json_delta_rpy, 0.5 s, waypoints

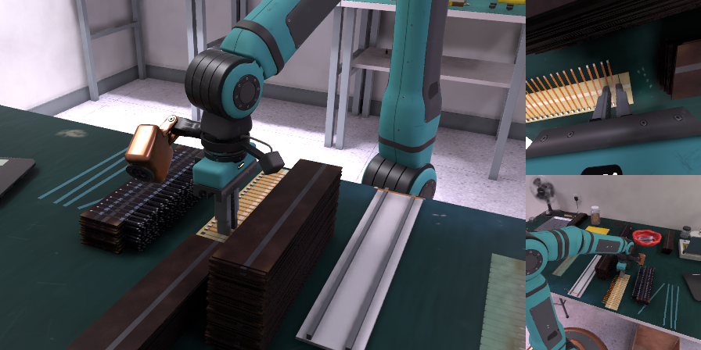R 546 -202 23, 0 0 -100, 100 -6 0, 10. Camera 1165 100 470, -82 -33 -47, -37 93 1

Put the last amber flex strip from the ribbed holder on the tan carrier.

{"arm": {"position": {"x": -142.2, "y": 80.1, "z": 43.3}, "rotation": {"roll": -0.1, "pitch": -0.1, "yaw": 0.0}}}
